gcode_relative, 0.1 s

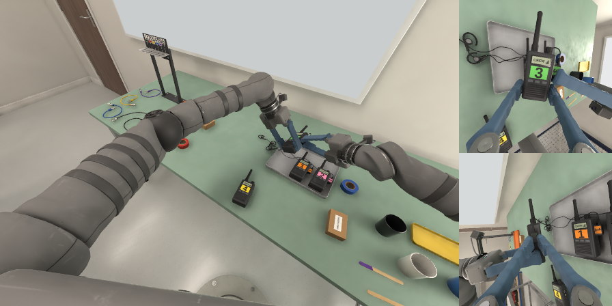R 594 -225 170, 74 46 -50, -25 -50 -83, 8. L 594 -170 148, -17 -56 -81, -57 -62 55, 54. Camera 99 9 625, 67 8 -74, 11 -99 0

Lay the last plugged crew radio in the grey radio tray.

T1 G91 G1 X0.4 Y0.2 Z-0.5 A0.1 B0.4 C0.3 S0.0
T2 G91 G1 X0.0 Y0.0 Z0.0 A0.0 B0.0 C0.0 S44.0
